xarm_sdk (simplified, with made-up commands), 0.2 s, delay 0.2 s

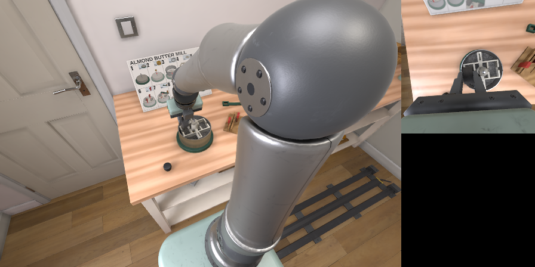R 463 -9 147, 33 -1 -95, -3 -100 0, 23. Camera 3 120 628, 58 -25 -77, -40 -92 0
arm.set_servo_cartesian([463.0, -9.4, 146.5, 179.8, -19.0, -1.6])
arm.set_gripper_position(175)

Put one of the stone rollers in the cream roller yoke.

arm.set_servo_cartesian([463.0, -9.7, 129.4, 179.8, -19.1, 1.1])
arm.set_gripper_position(0)
